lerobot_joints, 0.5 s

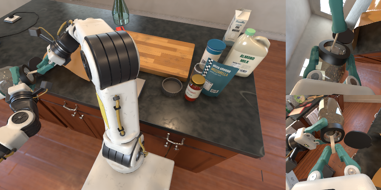R joints 93 10 51 109 -124 -73 -108, 434 -322 284, 61 61 -50, 69 -72 -2, 8. L joints 9 70 85 103 11 -48 15, 475 -268 272, 71 -71 0, -3 -3 -100, 70. Torso joints 685. Camera -34 -70 663, 18 -55 -82, -95 -32 0
{"right_j1.pos": 92.8, "right_j2.pos": 9.8, "right_j3.pos": 50.8, "right_j4.pos": 108.8, "right_j5.pos": -124.2, "right_j6.pos": -72.5, "right_j7.pos": -107.6, "right_grip.pos": 12, "left_j1.pos": 8.5, "left_j2.pos": 69.5, "left_j3.pos": 85.0, "left_j4.pos": 103.2, "left_j5.pos": 10.5, "left_j6.pos": -47.8, "left_j7.pos": 14.7, "left_grip.pos": 97, "t1.pos": 685.0}

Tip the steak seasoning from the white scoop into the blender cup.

{"right_j1.pos": 97.6, "right_j2.pos": 8.5, "right_j3.pos": 46.1, "right_j4.pos": 106.7, "right_j5.pos": -128.2, "right_j6.pos": -80.6, "right_j7.pos": -110.7, "right_grip.pos": 0, "left_j1.pos": 8.6, "left_j2.pos": 69.3, "left_j3.pos": 84.9, "left_j4.pos": 103.3, "left_j5.pos": 10.4, "left_j6.pos": -47.8, "left_j7.pos": 14.4, "left_grip.pos": 84, "t1.pos": 685.1}
